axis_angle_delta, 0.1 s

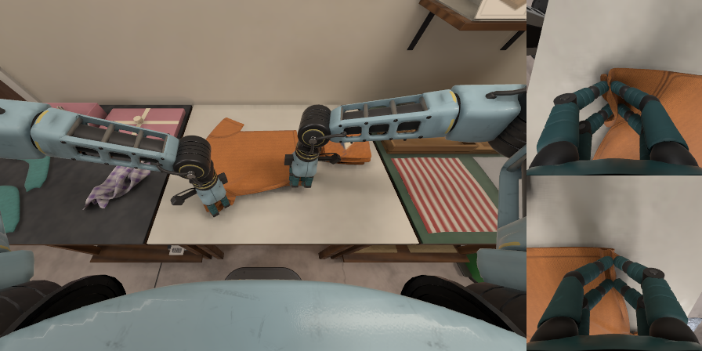R 408 -109 37, 0 0 -100, -100 0 0, 0, tips 19 -9 132, 19 7 132, -19 5 132, -19 -9 132. L 340 138 17, 0 0 -100, 84 54 0, 0, tips 19 2 131, 19 -14 130, -19 -5 132, -19 10 131. Base. Head 0 57. Camera 122 0 513, 54 0 -84, 0 -100 0

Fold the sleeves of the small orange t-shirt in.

right position: 0.3 0.0 0.1; thumb: 0.0 3.4 -2.4; index: 0.0 -4.6 -4.3; middle: 0.0 -4.4 -4.3; ring: 0.0 4.4 -4.0
left position: 0.2 0.0 0.7; rotation: -0.01 0.05 -1.00 1.5; thumb: 0.0 -3.0 -2.4; index: 0.0 4.3 -3.5; middle: 0.0 4.4 -4.3; ring: 0.0 -4.5 -3.9
base: 0.0 0.0 0.0
